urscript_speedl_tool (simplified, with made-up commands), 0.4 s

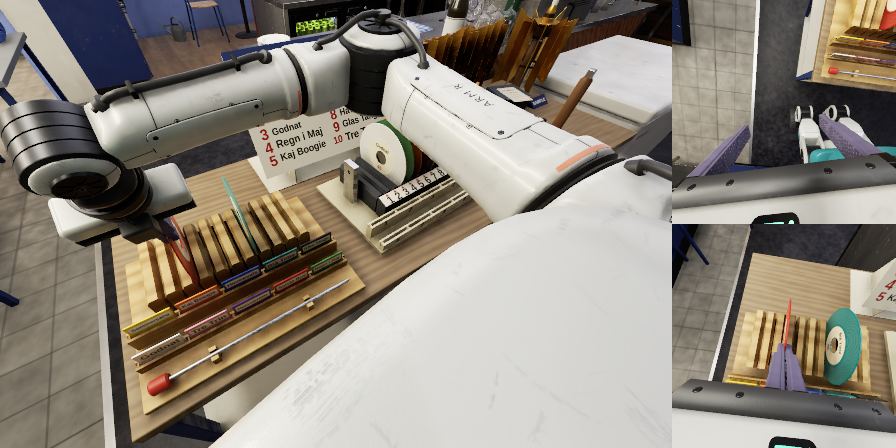R -282 355 291, -25 88 39, 85 0 53, 1. L -343 241 -109, 0 100 0, 68 0 74, 128. Base. Head -41 49. Camera 1303, 0 75 66, 100 0 0

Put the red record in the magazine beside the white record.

right: speedl(in_tool([0.022, 0.000, -0.151, 0.00, 0.00, 0.00]), a=5)
right: rq_move(255)
left: speedl(in_tool([0.000, 0.000, 0.000, 0.00, 0.00, 0.00]), a=5)
left: rq_move(0)
set_base([0.000, 0.000, 0.000])
set_head([0.00, 0.00])
